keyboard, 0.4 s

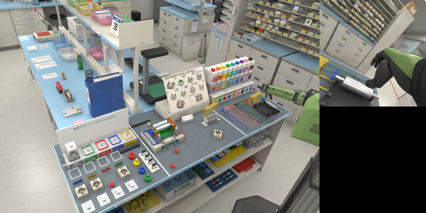R 1081 1080 1724, 40 90 16, 81 -43 40, 52, tips 15 13 125, 23 81 125, 6 81 125, -10 40 66. Base. Camera 1209, 3 58 81, 100 -5 0

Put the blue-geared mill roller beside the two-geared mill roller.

> f14 w1
